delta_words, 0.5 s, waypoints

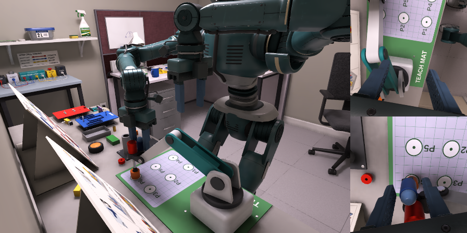R -122 344 607, 1 100 0, 84 -1 -55, 40. L 35 192 541, 0 100 -1, 80 1 60, 56. Base. Camera 452, -1 38 92, 100 3 0

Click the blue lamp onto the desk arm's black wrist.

R up 16 tipaway 0 open 2 L right 0 B500500500
